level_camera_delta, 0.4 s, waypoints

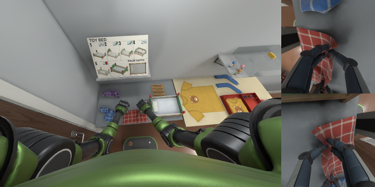R 12 1020 332, 1 98 -22, 6 -22 -97, 0, tips 0 -8 146, 12 4 147, -12 4 148. L -146 1020 327, 1 97 -22, -6 22 97, 0, tips 0 8 146, 12 -7 148, -12 -5 148. Base. Camera 1063, 0 88 47, 100 0 0

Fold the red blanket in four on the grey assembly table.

R510439472501500500500t500518491i500485493m500484492 L499439470502500500501t500480490i500516492m500515493 B500500500
